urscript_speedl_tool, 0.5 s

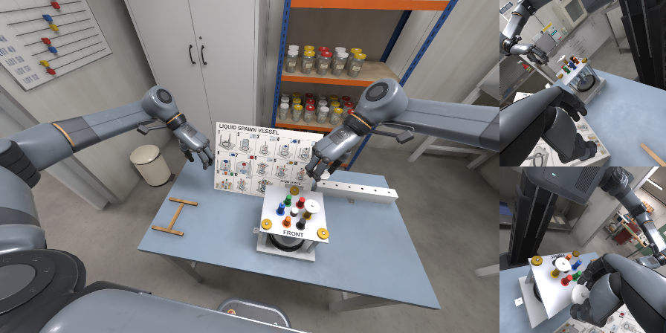R 212 388 323, 0 100 0, -93 0 -38, 34, tips 17 21 123, 26 70 124, 6 72 124, -13 42 57. L -180 450 428, 0 100 0, -91 0 42, 48, tips 17 -15 123, 27 -79 125, 6 -79 125, -13 -40 67. Base. Head 10 48. Camera 673, 0 74 67, 100 0 0

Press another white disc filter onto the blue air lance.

speedl(in_tool([0.034, 0.227, -0.064, -0.01, 0.00, 0.48]), a=5) # right
rq_move(204) # right
set_thumb([0.000, 0.000, 0.000]) # right
set_index([0.000, 0.000, 0.000]) # right
set_middle([0.000, 0.000, 0.000]) # right
set_ring([0.000, 0.000, 0.000]) # right
speedl(in_tool([0.000, 0.000, 0.000, 0.00, 0.00, 0.00]), a=5) # left
rq_move(127) # left
set_thumb([0.000, 0.000, 0.000]) # left
set_index([0.000, 0.000, 0.000]) # left
set_middle([0.000, 0.000, 0.000]) # left
set_ring([0.000, 0.000, 0.000]) # left
set_base([0.000, 0.000, 0.000])
set_head([0.00, 0.00])
